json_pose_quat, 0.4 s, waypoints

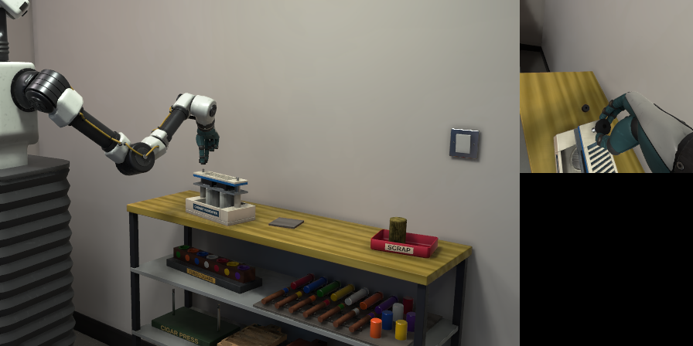R 592 -316 193, 0 1 -100, 88 47 1, 23, tips 16 25 124, 24 63 126, 6 63 125, -10 42 56, -22 42 51. Base. Camera -1234 -1573 567, 86 48 -19, 49 -87 2
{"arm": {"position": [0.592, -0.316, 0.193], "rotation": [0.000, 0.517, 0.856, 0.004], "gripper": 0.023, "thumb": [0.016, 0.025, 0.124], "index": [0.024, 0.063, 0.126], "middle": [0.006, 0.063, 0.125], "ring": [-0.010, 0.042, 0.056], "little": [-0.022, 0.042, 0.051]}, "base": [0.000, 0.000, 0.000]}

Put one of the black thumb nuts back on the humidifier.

{"arm": {"position": [0.592, -0.315, 0.181], "rotation": [0.003, 0.525, 0.851, 0.003], "gripper": 0.008, "thumb": [0.017, 0.040, 0.121], "index": [0.023, 0.055, 0.124], "middle": [0.006, 0.056, 0.122], "ring": [-0.011, 0.042, 0.057]}}
